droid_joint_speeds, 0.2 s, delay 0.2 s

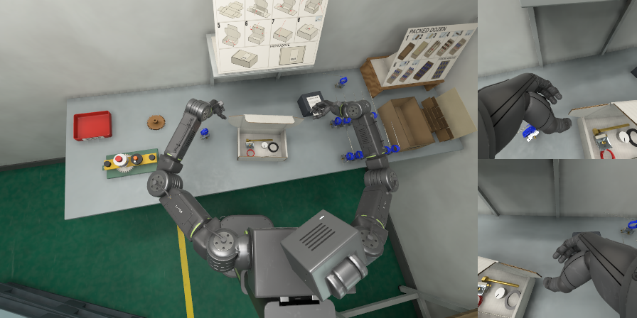R joints 62 42 -49 72 79 -69 41, 637 -218 234, -19 60 -77, 95 -9 -30, 36, tips 13 15 104, 18 63 105, 3 64 105, -10 64 102, -23 66 92. L joints 59 45 -49 83 72 -68 57, 623 207 235, -11 -62 -78, -93 -22 30, 36, tips 13 -15 104, 18 -64 105, 4 -63 105, -11 -64 102, -24 -65 92. Torso joints 882. Base. Camera 140 229 1133, 29 -9 -95, -2 -100 9

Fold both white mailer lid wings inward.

[0.01, -0.02, 0.00, -0.04, 0.00, 0.00, -0.02, 0.55, 0.000, 0.000, 0.000, 0.000, 0.000, 0.000, 0.000, 0.000, 0.000, 0.000, 0.000, 0.000, 0.000, 0.000, 0.000, 0.00, -0.01, 0.00, -0.03, 0.01, 0.00, -0.02, 0.55, 0.000, 0.000, 0.000, 0.000, 0.000, 0.000, 0.000, 0.000, 0.000, 0.000, 0.000, 0.000, 0.000, 0.000, 0.000, 0.000, 0.000, 0.000, 0.00]
